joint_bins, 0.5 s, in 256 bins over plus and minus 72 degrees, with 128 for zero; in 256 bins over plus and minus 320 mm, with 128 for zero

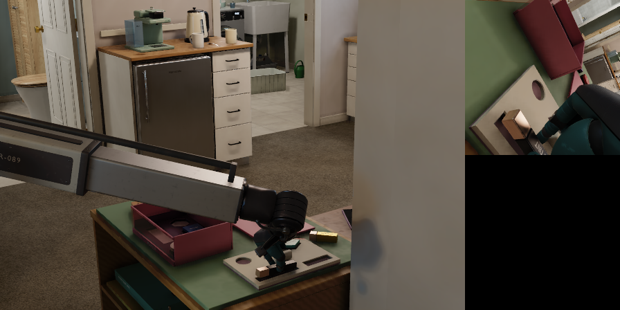R joints 48 77 292 42 -92 -141, 626 -449 848, 36 0 -93, 14 99 5, 0, tips 15 36 122, 16 63 122, 7 33 70, -8 29 64, -17 31 56. Torso joints 704. Base. Camera -358 -1411 1554, 63 71 -30, 74 -67 -3

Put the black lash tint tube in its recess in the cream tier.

129 126 126 131 132 123 1 127 124 129 128 132 128 128 128 128 128 128 128 128 128 128 128 128 128 128
